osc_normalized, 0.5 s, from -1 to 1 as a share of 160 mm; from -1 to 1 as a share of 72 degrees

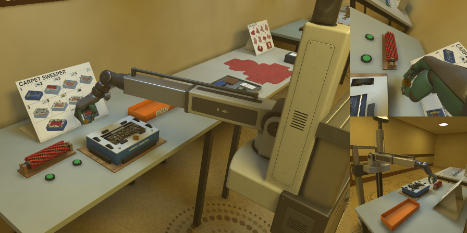R 842 248 117, -1 0 -100, 61 80 0, 19, tips 15 30 121, 24 63 122, 6 66 123, -8 28 65, -17 31 57. Base. Camera -285 1101 912, 52 -71 -48, -78 -62 8

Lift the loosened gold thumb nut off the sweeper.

[0.159, 0.275, -0.214, 0.005, 0.002, -0.406, 0.90, -0.006, 0.000, 0.006, 0.000, 0.000, 0.000, 0.000, 0.000, 0.000, 0.000, 0.000, 0.000, 0.000, 0.000, 0.000, 0.000, 0.000, 0.000]
